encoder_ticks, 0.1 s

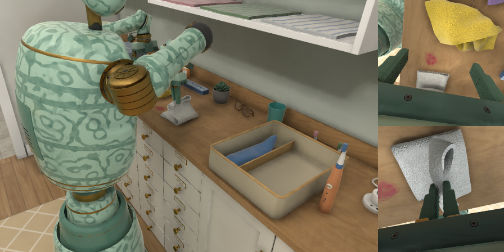R joints 117 -17 -118 75 -93 90 48, 435 91 77, 2 -20 -98, 13 -97 20, 8. L joints 69 69 -45 119 140 -128 7, 422 318 158, 1 -16 -99, 100 8 -1, 100. Torso joints 276. Base. Camera -200 -855 600, 52 70 -49, 81 -58 3
3381,1857,708,2903,990,3072,2598,8,2834,2828,1538,3397,3639,594,2129,100,276,0,0,2048

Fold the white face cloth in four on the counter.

3342,1796,705,2822,939,3143,2566,6,2860,2865,1532,3366,3675,545,2104,100,276,0,0,2048
